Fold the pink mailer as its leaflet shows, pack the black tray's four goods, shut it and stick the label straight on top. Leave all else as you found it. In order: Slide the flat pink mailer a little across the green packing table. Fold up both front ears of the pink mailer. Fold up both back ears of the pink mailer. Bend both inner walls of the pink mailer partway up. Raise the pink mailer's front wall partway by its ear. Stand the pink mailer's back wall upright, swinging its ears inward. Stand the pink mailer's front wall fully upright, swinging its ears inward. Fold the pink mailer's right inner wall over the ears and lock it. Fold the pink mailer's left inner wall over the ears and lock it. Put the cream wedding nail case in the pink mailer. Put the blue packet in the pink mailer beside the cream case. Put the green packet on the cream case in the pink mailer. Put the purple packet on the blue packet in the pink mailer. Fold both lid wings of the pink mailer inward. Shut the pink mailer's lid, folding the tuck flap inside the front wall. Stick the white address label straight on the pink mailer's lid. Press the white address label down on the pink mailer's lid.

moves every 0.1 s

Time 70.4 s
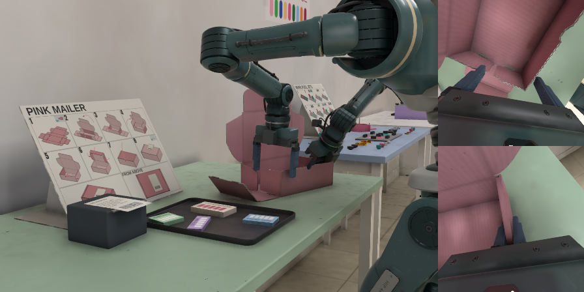C507 R575573634464582545576497565009e644487648 L542561587495600505580507441109e505480526

L498484497500497498460
L494470495501492495460
L488470494502486491460
L483482494503482488460
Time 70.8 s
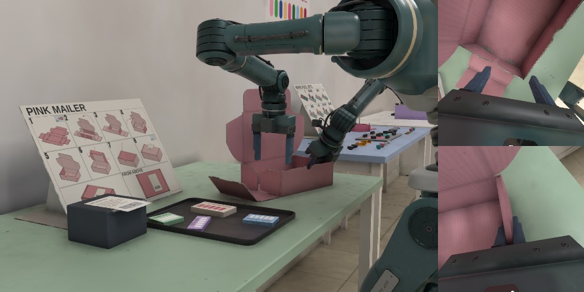C507 R575573634464582545576497565009e644487648 L541553585499600506585504447082e503476519

L479493494503479487460
L478497494503478487460
L478497494503478486460
L478497495503479486460e498503470
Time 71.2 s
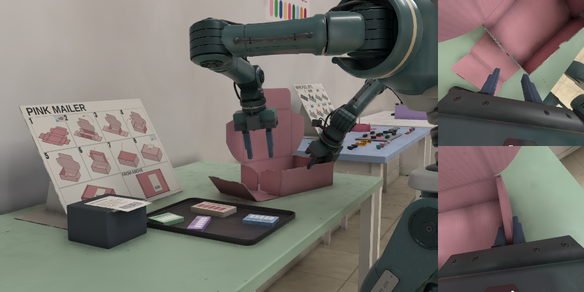C507 R575573634464582545576497565009e644487648 L531549582517598514597486478042e500478505

L478497495503479487460e499500471
L479497495503479487467
L479498494503479487500
L478499495503478486500
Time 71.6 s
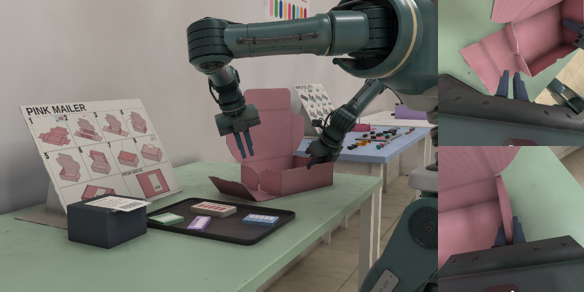C507 R575573634464582545576497565009e644487648 L522548579529592526595468506006e500479493

L479500495504478486500
L479502494504479487500
L479502494503479487500
L479502494503479487500
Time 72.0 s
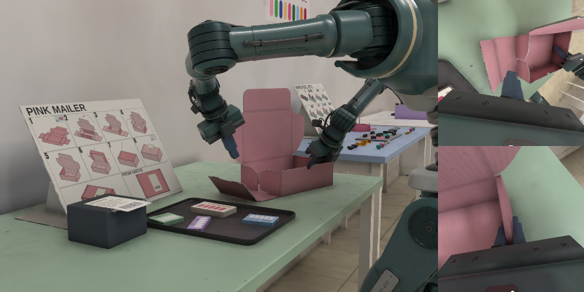C507 R575573634464582545576497565009e644487648 L514548577536584540580450532000e501482483

L479502494503479487500
L480503494503479487500
L485502496502485491500
L493502499501493496500
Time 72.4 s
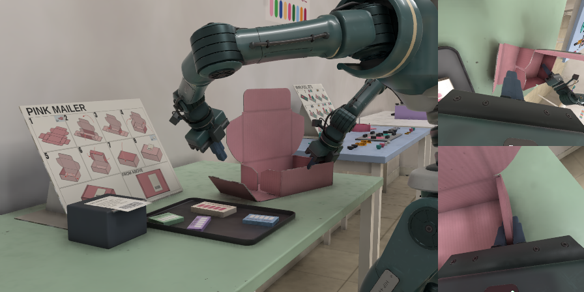C507 R575573634464582545576497565009e644487648 L506548574537576554559436549000e503483476

hold
hold
hold
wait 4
L495511498502500497500
